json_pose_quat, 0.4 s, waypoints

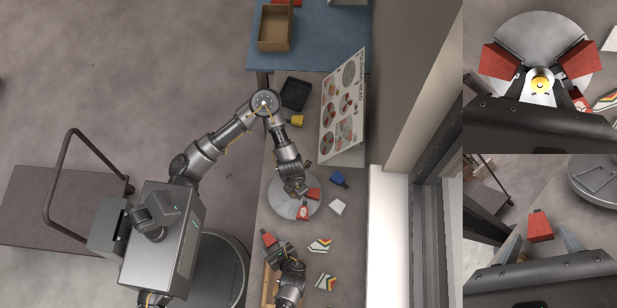R 392 101 26, -52 56 -64, 73 68 0, 74. L 456 318 63, 0 0 -100, 74 -67 0, 54. Camera 535 -267 1799, -19 37 -91, 97 18 -13
{"right": {"position": [0.392, 0.101, 0.026], "rotation": [0.388, -0.363, -0.830, -0.168], "gripper": 0.074}, "left": {"position": [0.456, 0.318, 0.063], "rotation": [0.000, 0.915, 0.403, -0.001], "gripper": 0.054}}

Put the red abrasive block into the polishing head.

{"right": {"position": [0.392, 0.101, 0.027], "rotation": [0.389, -0.363, -0.830, -0.170], "gripper": 0.036}, "left": {"position": [0.456, 0.318, 0.066], "gripper": 0.044}}
